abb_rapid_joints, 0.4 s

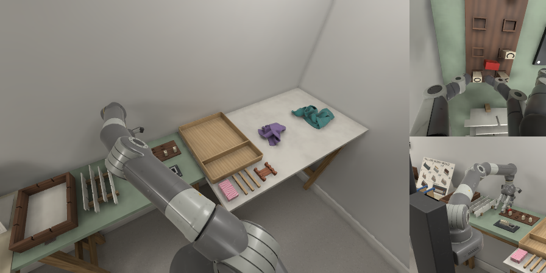R joints -35 75 -43 46 18 88 152, 748 247 906, -6 -1 -100, -99 -10 6, 29, tips 0 -27 176, 30 124 157, 0 26 178, -30 125 157. Torso joints 832. Camera 14 125 1702, 64 -27 -72, -39 -92 0
MoveAbsJ [-35.0,75.3,-42.9,46.1,18.4,88.1,152.2], vmax, fine, tool0;
g_MoveTo 29.3;
Set_thumb [0.0,-26.9,176.1];
Set_index [30.3,124.4,157.3];
Set_middle [0.0,25.6,178.0];
Set_ring [-30.3,125.1,156.6];
Set_torso [831.5];

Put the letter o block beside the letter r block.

g_MoveTo 14.4;
Set_thumb [0.0,-18.9,176.0];
Set_index [30.3,124.6,157.1];
Set_middle [0.0,16.6,178.3];
Set_ring [-30.3,124.9,157.3];
